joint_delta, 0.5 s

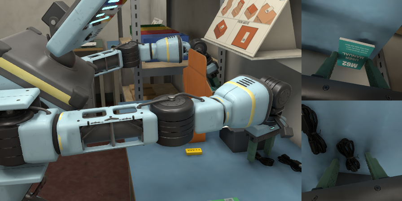R joints 127 2 -86 29 -84 89 -86, 708 -85 21, 0 18 -98, -92 -38 -6, 56. L joints 133 43 -95 48 -90 68 12, 747 469 67, 44 3 -90, -10 99 -2, 60. Torso joints 268. Base. Camera 316 -856 474, 9 94 -32, 99 -10 -3

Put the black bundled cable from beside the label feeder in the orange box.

R495492498488496492494496 L500500500499500500499496 B500500500
